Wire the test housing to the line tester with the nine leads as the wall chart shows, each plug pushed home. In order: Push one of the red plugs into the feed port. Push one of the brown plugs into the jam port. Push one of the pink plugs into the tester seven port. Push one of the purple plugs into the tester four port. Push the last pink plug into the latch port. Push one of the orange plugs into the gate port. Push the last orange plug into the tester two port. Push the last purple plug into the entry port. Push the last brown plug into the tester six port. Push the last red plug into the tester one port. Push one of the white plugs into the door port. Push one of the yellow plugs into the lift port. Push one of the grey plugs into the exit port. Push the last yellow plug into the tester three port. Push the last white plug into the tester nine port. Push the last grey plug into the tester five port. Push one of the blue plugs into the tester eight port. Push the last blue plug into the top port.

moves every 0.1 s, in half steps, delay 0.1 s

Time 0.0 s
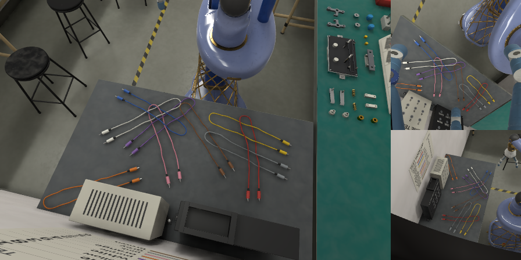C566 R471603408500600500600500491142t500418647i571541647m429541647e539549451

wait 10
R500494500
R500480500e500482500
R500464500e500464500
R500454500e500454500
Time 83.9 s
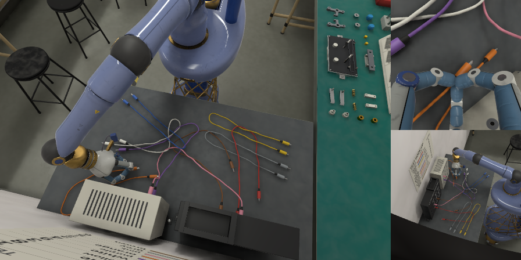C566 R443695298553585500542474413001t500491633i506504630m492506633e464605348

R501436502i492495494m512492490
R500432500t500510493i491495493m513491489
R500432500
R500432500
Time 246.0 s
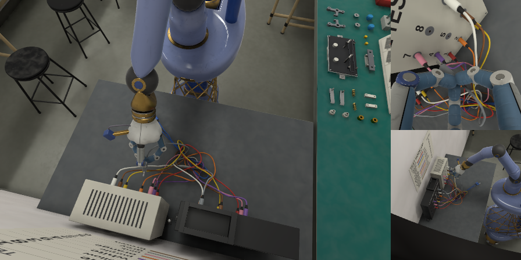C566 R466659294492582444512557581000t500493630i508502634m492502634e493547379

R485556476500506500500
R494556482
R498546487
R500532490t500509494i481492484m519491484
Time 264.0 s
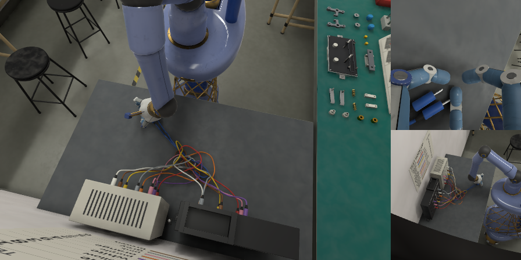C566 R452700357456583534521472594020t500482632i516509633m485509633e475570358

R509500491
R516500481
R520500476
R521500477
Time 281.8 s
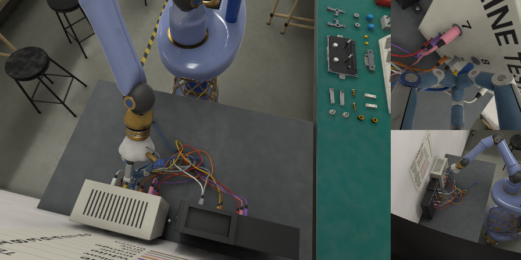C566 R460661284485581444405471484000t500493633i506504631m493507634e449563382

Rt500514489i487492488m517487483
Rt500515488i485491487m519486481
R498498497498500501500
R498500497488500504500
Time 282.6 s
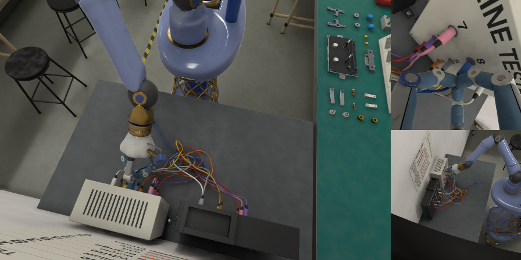C566 R459661283482570430407464488000t500493633i506504631m493507634e444566384

R498498484
R496500481t500513490i488492489m517488484
R495500479t500515489i486492487m518487482
R495500484t500516488i485491486m519486481
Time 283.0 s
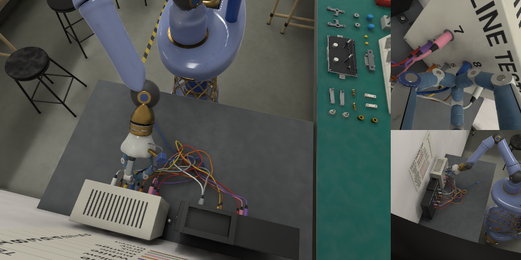C566 R459661282482567428408464489000t500493633i506504631m493506634e442568383

hold
hold
R496498488t500513489i488493488m517488483
R497498492t500502495i497498495m506494491
R498500494t500490498i509505500m493502497
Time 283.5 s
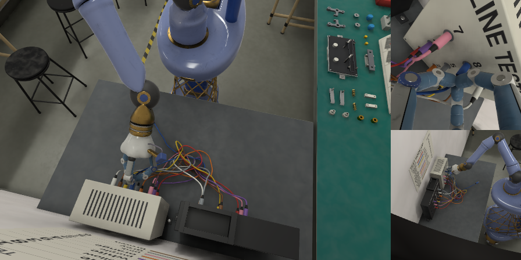C566 R459660282482567428408463489000t500492633i506503631m493506634e442568383

R499498498t500486500i513508502m488505499
R501496504t500485502m487507501
R502494506t500492501m491505501
R501490509t500498500m497502501
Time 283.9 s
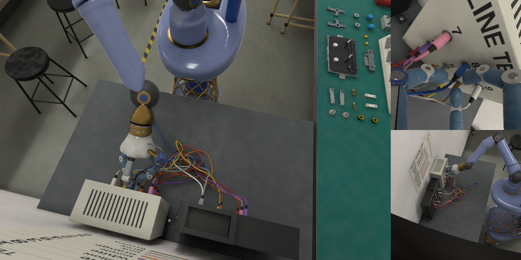C566 R459660282482567428408463489028t500477633i518510632m481511632e442567384

R503486515t500501500
R506476525
R509468536t500505500i498499500m502499500
R510472545506508498500t500506500i496498500m504497500
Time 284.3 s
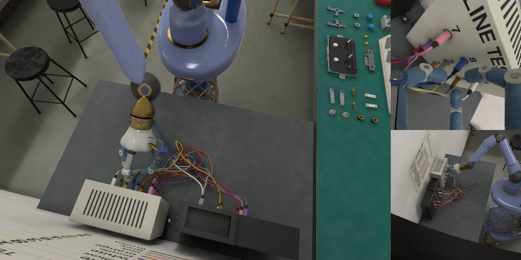C566 R461655287482567428408463489028t500479633i519511632m481511633e445562389

R510480547512518496500m504497500e544454520
R509492546518528494500t500503500i496497500m504497500e549460506
R506502545521536492500t500501499i498498499m502499499e548470495
R503514542525544490500t500505497i492495495m508496495e537484483
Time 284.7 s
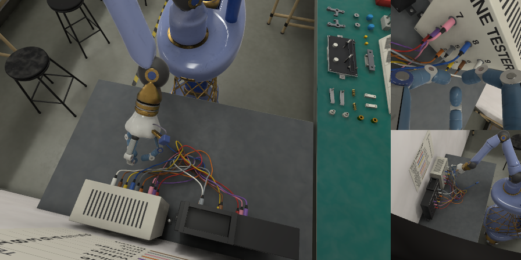C566 R462653296474573437406467501018t500484633i515508632m485508633e451555392

R504522539527548486500t500501499i498499499m503499499e522502472
R504528539525554484500t500504498i494497496m507496496e509512469
R503530542523556483500t500498502i503502503m497501503e499520468
R503532542520556480500
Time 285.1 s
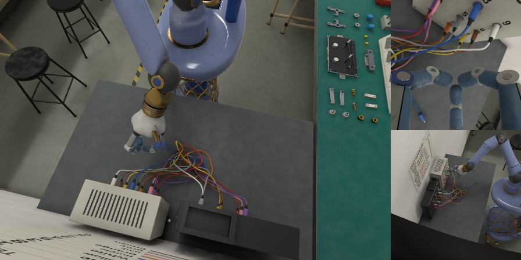C566 R462658305464585462408475530008t500487630i510506629m491506630e456554387

R502532543516558481500m496502503
R502532543513560483500
R502532543508558487500
R500532544506558491500
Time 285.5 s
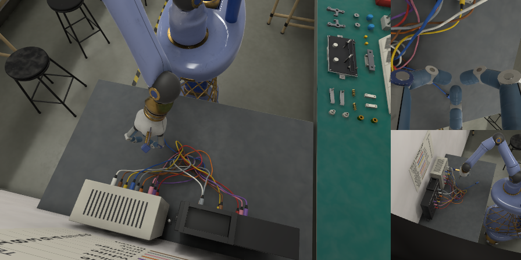C566 R463665315466593486426482565015t500485633i513508633m487507633e455557382

R501532546502560493500
R501532546500560497500
R501532546501560502500
R500534544504560505500e501518474
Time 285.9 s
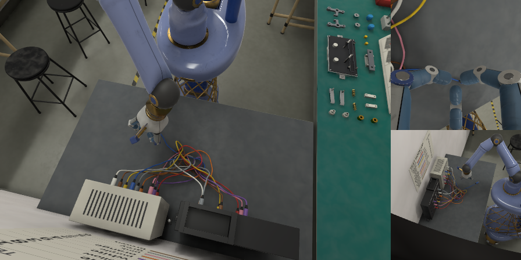C566 R463673327467594504465484592015t500484633i513508633m487507633e456560378

R500534544504560509500e502524472
R502534543507560512500
R502532543508558514500
R502532543511558515500
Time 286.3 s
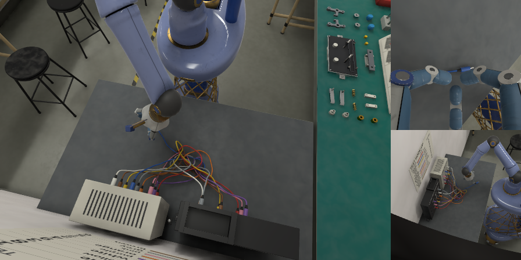C566 R463680336466592521505480598015t500484633i513508633m487507633e457564374

R501534542513554515500
R502542533511544512500
R500548524509534509500
R501548514506520505500
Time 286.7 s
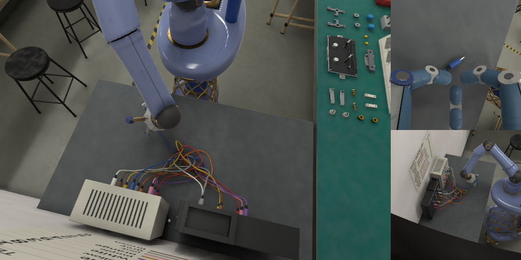C566 R464688344469586540542475587015t500484633i513508633m487507633e458571366

R501542504
R500524500
hold
hold
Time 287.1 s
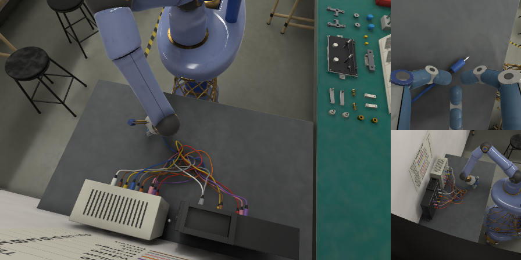C566 R464695345470585544547473584015t500484633i513508633m487507633e457578361

R500500500
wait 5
R498502501
R497506502500502500500
R495508504503502500500
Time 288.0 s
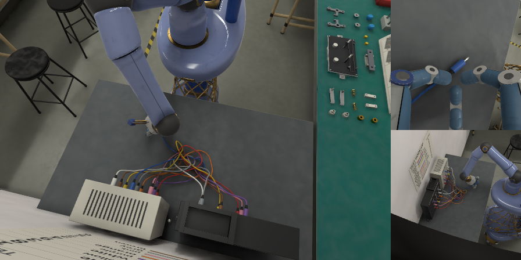C566 R463696346470585543547474584015t500484633i513508633m487507633e457578361

R495508504503502500500
R495510504
R497510502
R496510501
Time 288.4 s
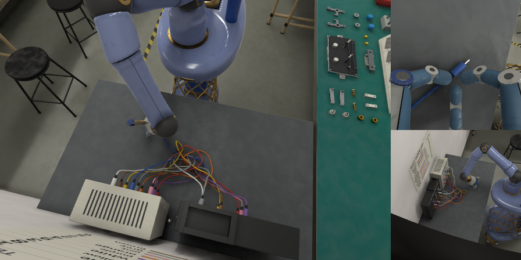C566 R462698346470584545548472583015t500484633i513508633m487507633e456580361

R496510501501500502500e493510498
R498510501
R500510500
R500510500
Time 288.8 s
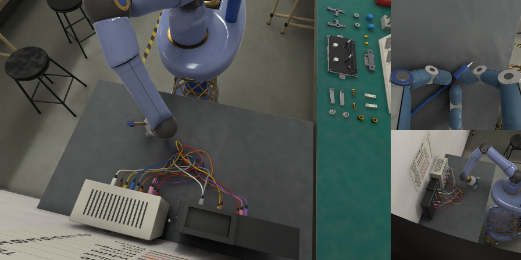C566 R462700347470584546548472583015t500484633i513508633m487507633e456582360

R500510500
R501510502
R501498502
hold
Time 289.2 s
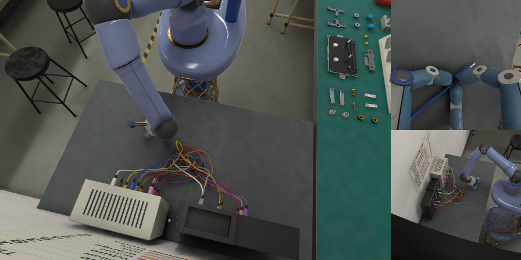C566 R462701346470584545549473583014t500485632i513508633m487508632e456583359

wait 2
R500500500
hold
Rt500505500i496498500m504498500
R500504500
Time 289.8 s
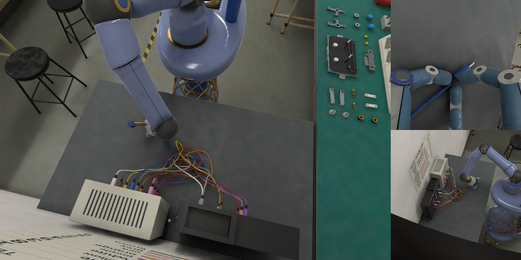C566 R462701347470584545548472583014t500485633i513507633m487507633e456583359

Rt500505500i496497500m504497500
R500504500t500505500i499500500m504497500
Rt500505500m504497500
Rt500501499i497498499m502499499
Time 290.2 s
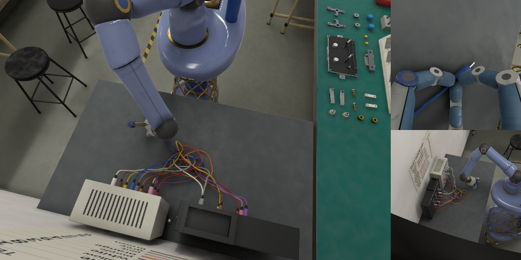C566 R462701346469584546548472583007t500490633i512507633m491505633e456583359

R500502503t500503497i493496497m505497496
R500496503499500498500t500504496m506496495
R500490500i493496497
R500482500497500500500i494496497m507496495
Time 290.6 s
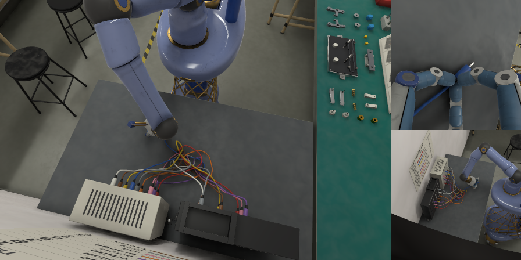C566 R462700347470584545548473583005t500490633i509505632m491505633e456583359

R500482500497500500500t500504498i497498499m505497497
Rt500504497i498499499m505496496
Rm506495496
Rt500505497
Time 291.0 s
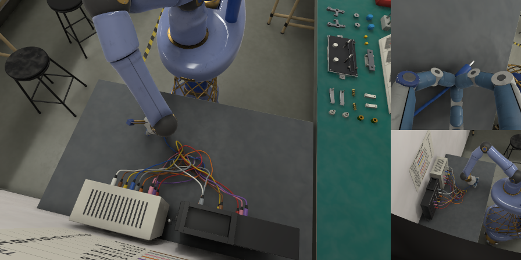C566 R462698346470585544548474584001t500491633i506504630m492506633e456580361

hold
R500490500t500507496i495497497m509494493
R500474500t500509494i493496495m511492491
R507462500500496500500i492495494m512492490
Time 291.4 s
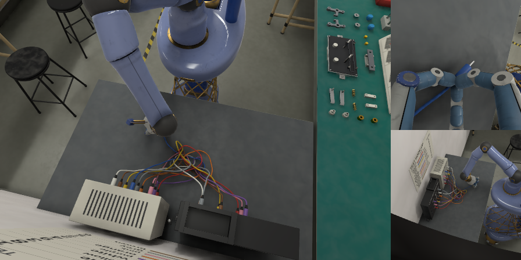C566 R462696346470585544548473584001t500491633i506504630m492506634e456580361

R525460497500490500500t500510493i491495493m513491489
R546466491500482500500t500510492m514490488
R568478488502470499500t500511492i490494492
R584486486502462499500
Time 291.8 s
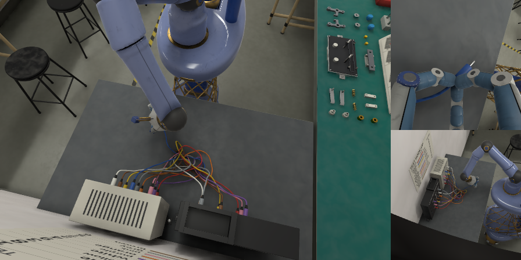C566 R469689345466585540539474588001t500492633i505504630m492506634e459574363

R587488484500460500500e553500474
R586486479500458500500
R584484476500456500500
R580480471500452500500
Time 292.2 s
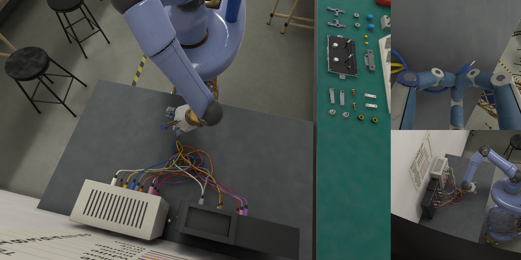C566 R487686340455585528510473596000t500492633i505503630m492506634e471573358

R577474466499450498500
R572470463499448498500
R569466459500446500500t500512491i489493491m516489486
R568466458500446500500t500514490i487492489m518488484e537494500
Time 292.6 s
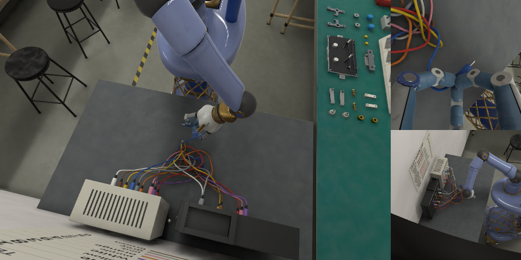C566 R503680332448585510474473593000t500492633i505503630m492506634e483571355

R564466456499444498500t500511492i490494492m515490487e528494502
R556466452499444498500t500513490i488493490m516489485
R548466447500444500500t500514489i487492488m518488483
R540468443498446501500t500515488i485491486m520487481
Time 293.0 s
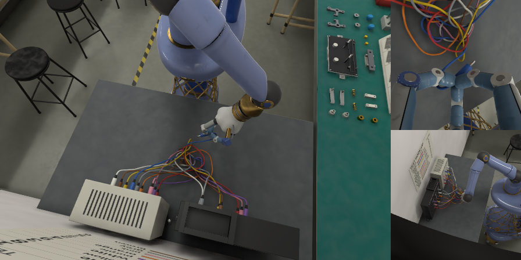C566 R517673321449585488438473574000t500492634i505504631m492506634e490570355

R531470438498446501500
R522470432498444501500
R515470429497444500500
R513470429496444501500
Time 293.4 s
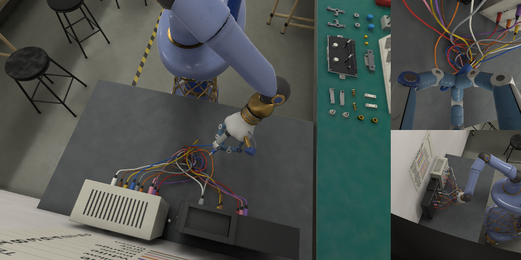C566 R523666307457584467414472543000t500492634i505503631m493506634e491567357

R513470429496444501500e469494508
R511472427497446500500
R507474425497448500500
R504482428496456498500
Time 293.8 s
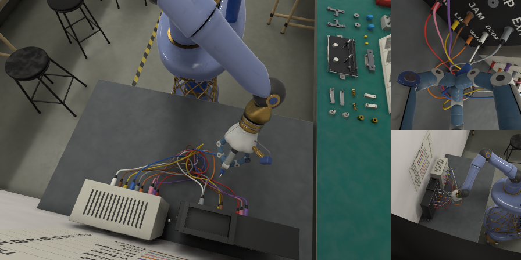C566 R526660291472583451404471506000t500492634i505503631m493506634e486566359

R498496432496470498500
R490508438499482498500
R488514449
R490512465
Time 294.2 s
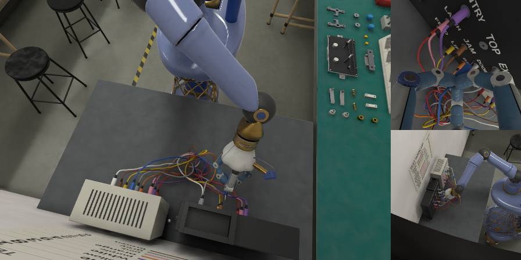C566 R525660275483582446405471487000t500492634i505503631m493506634e481571356

Rt500512490i488493490m516489485
Rt500512492i490494492m515489487
hold
hold
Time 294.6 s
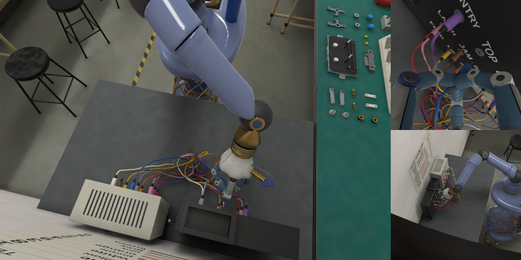C566 R525660274483582446405472487000t500492634i505503631m493506634e481572355

R499500491498502501500
R498502484t500512491i489493491m515489486
R499502486
R500500493
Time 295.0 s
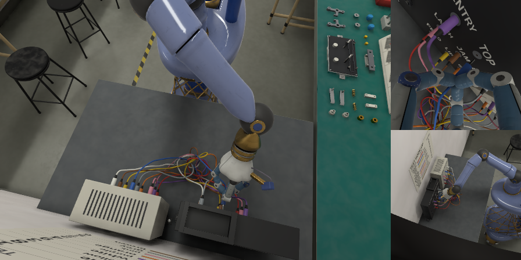C566 R524661271482582445405471488000t500492634i505504631m493507634e482573354

R498498494
R498498494
R500500493
R499500491
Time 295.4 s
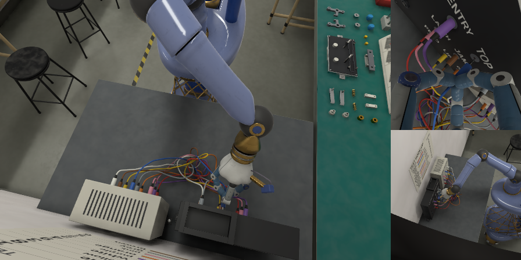C566 R524660270482582445405471488000t500492634i505504631m493507634e482573354

R499500491
R498498494
R499498496
Rt500513489i487492489m517488484
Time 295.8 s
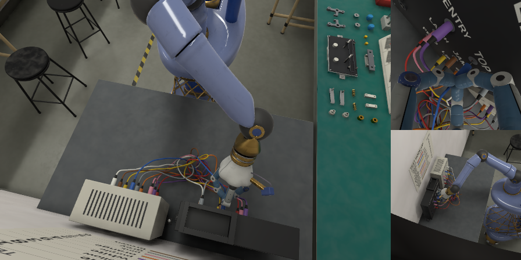C566 R524660269482582445405471488000t500492634i505504631m493507634e482574353

Rt500515488i486491487m518487482
R499500498t500516487i484490486m520486480
R499500498497500500500
R498500497487498502500e500498503
R496500495478496507500
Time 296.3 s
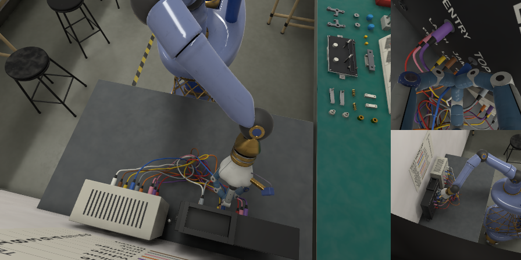C566 R524660269482581445405471488000t500492634i505504631m493506635e482574354

R496500495471494508500
R498500494471494508500
R499500491482496506500t500515488i486491487m519487482
R498500484t500516487i484490485m520486480
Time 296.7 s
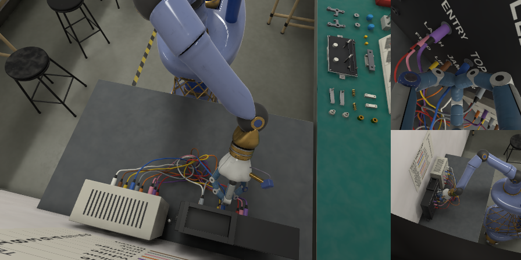C566 R524660268480568429407463491000t500492634i505503631m493506635e484573354

R496500481
R493500480
R494500485
hold
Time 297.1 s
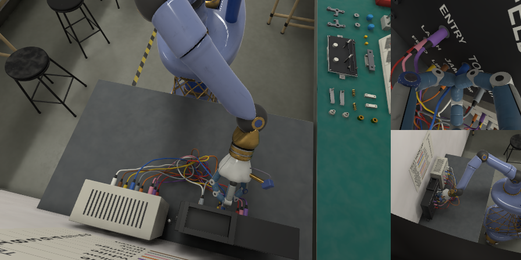C566 R524660266480567429408463490000t500492634i505503631m492506635e484573354

hold
R496500488t500514488i487492487m518488482
R497500492t500503494i497498494m507494490
R496500495t500491498i510505500m494502497
R498500497t500487500i514508502m489505499
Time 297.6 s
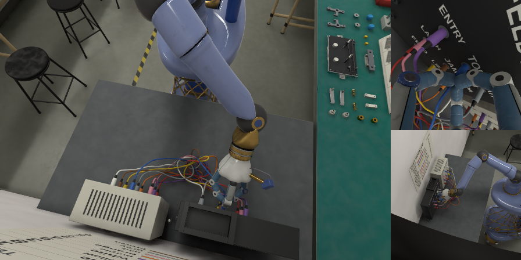C566 R523660266480567429408463491000t500491633i505503631m492506634e484573354

R501498502t500486501m487506500
R503494508t500492500m491505501
R503490510t500498500m497502501
R503486515
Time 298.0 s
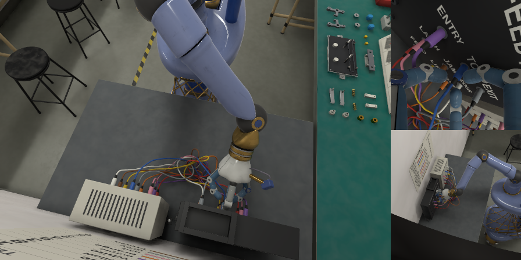C566 R524660266480567428408463491028t500477633i518510632m481511632e484573354

R506476525
R508466534500502500500
R514460539497510500500e509472519
R518458539496520501500
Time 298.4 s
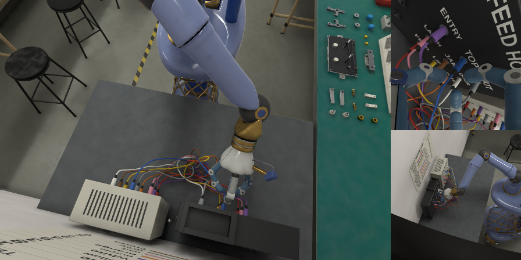C566 R525655271480567428408463491029t500478633i519511633m481511633e484568358

R522458533494530505500
R524460530492538506500
R525462521490548507500
R526466516489556508500
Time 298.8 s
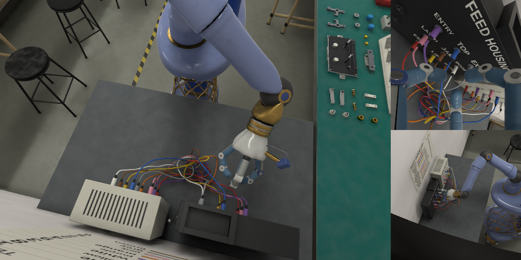C566 R529645279462562432409461516028t500478633i519511633m481511633e496565359

R529466516488560511500
R528468514491558511500
R522472513494550512500
R517480510495538511500
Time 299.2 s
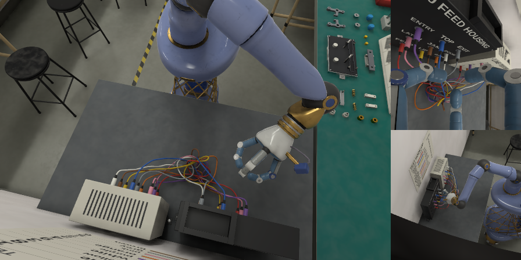C566 R534638282436555447424459550028t500478633i519511633m481511633e510572355

R510490507496522508500
hold
hold
hold
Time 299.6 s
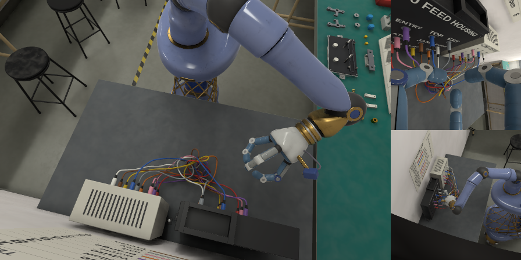C566 R536635284425551459436457564028t500478633i519511633m481511633e519578354

hold
hold
R500498500
hold
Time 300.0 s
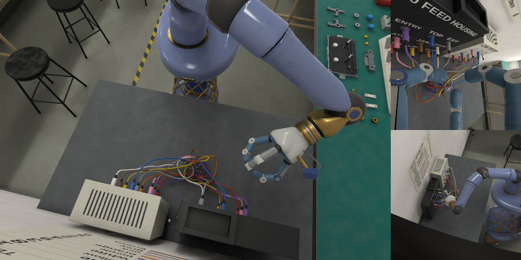C566 R536635284424551459436457564028t500478633i519511633m481511633e520578354

hold
hold
hold
hold
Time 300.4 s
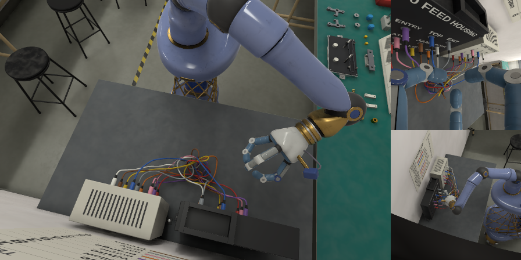C566 R536635284424551459436457564028t500478633i519511633m481511633e520578354

done
